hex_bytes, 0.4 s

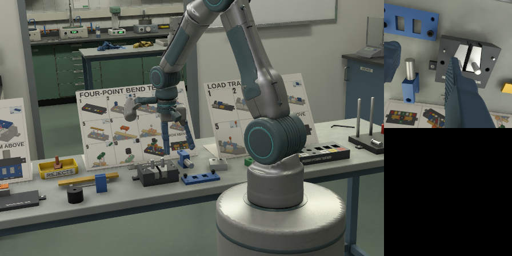R -97 531 1604, 0 100 2, -98 0 -18, 66. Base. Camera 637, -1 28 96, 100 4 0

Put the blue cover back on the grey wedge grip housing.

7FA71780E7E17D5BC445A800800800
